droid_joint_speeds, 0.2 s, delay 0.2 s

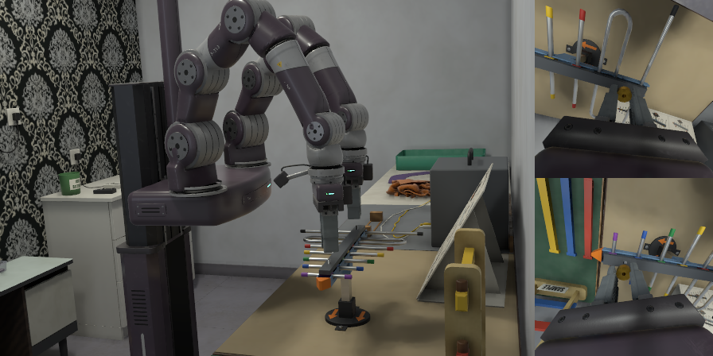R joints 20 14 29 108 -1 29 -36, 376 -305 210, 1 -1 -100, -29 96 -1, 24. L joints -34 34 4 109 0 34 38, 386 -30 211, 0 0 -100, -7 100 0, 24. Torso joints 744. Base. Camera 596 -1479 535, -27 95 -16, 96 27 -6

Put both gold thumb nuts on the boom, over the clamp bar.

[-0.02, -0.01, 0.01, 0.02, 0.00, -0.01, 0.02, 0.99, 0.01, 0.00, 0.00, 0.00, 0.00, 0.00, -0.01, 1.00, 0.000, 0.000, 0.000, 0.00]
